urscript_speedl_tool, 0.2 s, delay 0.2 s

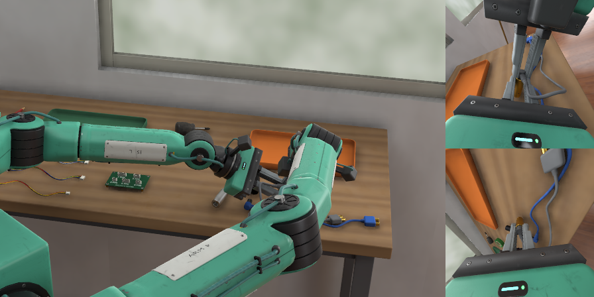R 166 854 1383, -19 79 58, -5 58 -81, 14. L 153 873 1399, 88 47 2, -26 53 -81, 19. Camera 1736, 1 48 87, 100 -3 0

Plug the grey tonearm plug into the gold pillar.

speedl(in_tool([-0.002, -0.004, -0.009, 0.00, 0.00, 0.00]), a=5) # right
rq_move(255) # right
speedl(in_tool([-0.004, -0.003, 0.000, 0.00, 0.00, 0.00]), a=5) # left
rq_move(255) # left
